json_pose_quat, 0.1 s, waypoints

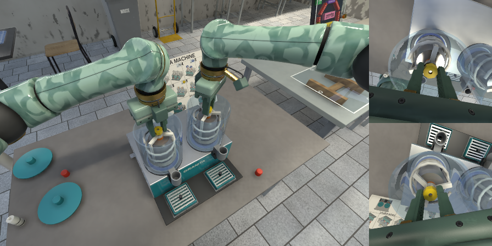R 550 -75 276, -1 0 -100, -86 51 1, 24. L 463 75 276, 0 0 -100, 54 -84 0, 25. Base. Head 0 49. Camera 153 0 657, 66 0 -75, 0 -100 0
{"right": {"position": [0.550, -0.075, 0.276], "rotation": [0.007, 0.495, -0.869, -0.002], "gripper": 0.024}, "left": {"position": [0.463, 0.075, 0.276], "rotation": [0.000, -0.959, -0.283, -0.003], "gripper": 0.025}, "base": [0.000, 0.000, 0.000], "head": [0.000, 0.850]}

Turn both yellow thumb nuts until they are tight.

{"right": {"position": [0.550, -0.074, 0.276], "rotation": [0.006, 0.202, -0.979, -0.004], "gripper": 0.021}, "left": {"position": [0.462, 0.075, 0.277], "rotation": [0.001, -1.000, 0.030, 0.002], "gripper": 0.021}, "head": [-0.001, 0.850]}
